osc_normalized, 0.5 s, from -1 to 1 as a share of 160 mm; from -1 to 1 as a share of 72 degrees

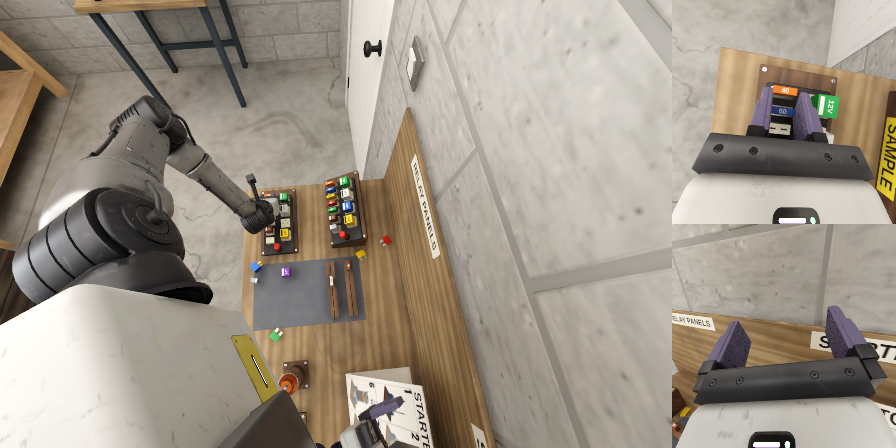R 196 -156 393, 92 -11 38, -19 -97 17, 94. L 225 527 65, 34 62 -71, 88 -48 0, 28. Base. Head 56 69. Camera 191 46 904, 20 30 -93, 83 -56 0

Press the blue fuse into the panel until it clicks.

[0.000, 0.000, 0.000, 0.000, 0.000, 0.000, -1.00, -0.004, 0.004, -0.006, 0.000, 0.000, 0.000, 0.09, 0.000, 0.000, 0.000, 0.000, 0.000]
